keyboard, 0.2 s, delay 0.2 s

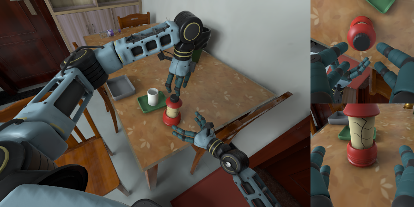R 137 498 328, -53 24 81, 84 0 55, 112, tips 19 -66 131, 19 66 131, -19 66 131, -19 -66 131. L 88 356 407, 0 100 0, 53 0 85, 43, tips 19 30 131, 19 -30 131, -19 -30 131, -19 30 131. Base. Head 26 48. Camera 578, 0 74 67, 100 0 0

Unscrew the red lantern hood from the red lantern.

R> a12 f12 w18 L> a2 f21 w1 e15
